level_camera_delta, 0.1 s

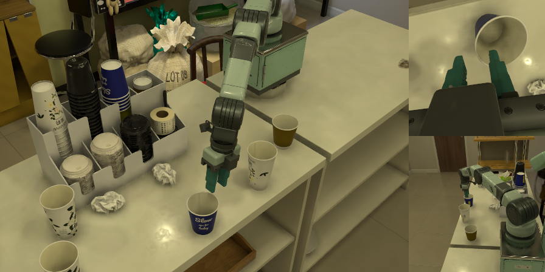R 35 890 883, -11 99 -10, -73 -15 -67, 34. Camera 1032, 0 63 77, 100 0 0

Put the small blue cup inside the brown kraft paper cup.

R496522499
